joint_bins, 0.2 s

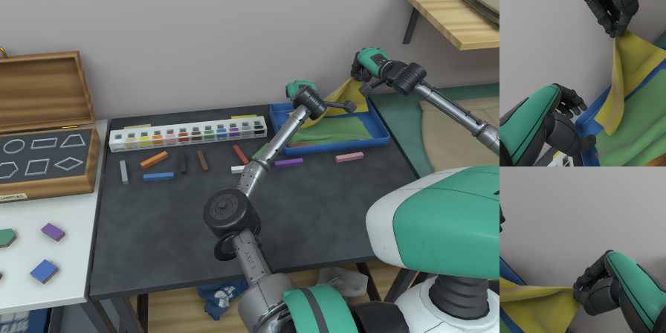R joints 111 30 -77 64 44 -38 32, 852 -147 956, 59 0 -81, 79 25 57, 0, tips 16 36 123, 22 48 125, 5 45 124, -12 47 122, -28 49 109. L joints 103 18 -68 69 39 -59 37, 790 27 898, 37 -1 -93, -90 25 -36, 44, tips 15 -17 124, 21 -76 125, 4 -76 125, -13 -77 122, -28 -79 109. Torso joints 92. Base. Camera -76 343 1593, 69 -13 -72, -18 -98 1

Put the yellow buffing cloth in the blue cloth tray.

132 122 128 117 140 128 115 0 128 128 128 128 128 128 128 128 128 128 128 128 128 128 128 129 126 129 125 134 123 125 117 128 128 128 128 128 128 128 128 128 128 128 128 128 128 128 128 128 128 128
